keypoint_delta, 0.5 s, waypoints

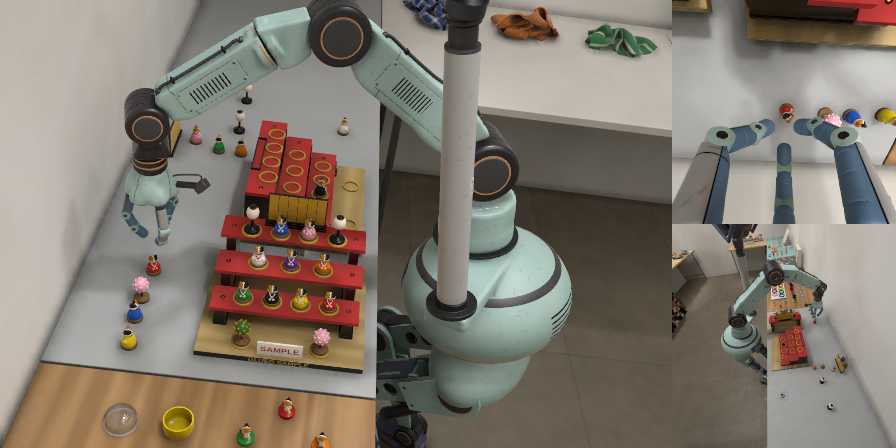R -230 968 1111, 2 100 0, -50 1 -87, 26, tips 0 -21 146, 19 11 146, -18 11 147. Base. Camera 1808, 7 63 77, 99 -11 0

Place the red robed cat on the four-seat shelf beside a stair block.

R494525495496501500494500501t500501500i500500500m500500500 B500500500
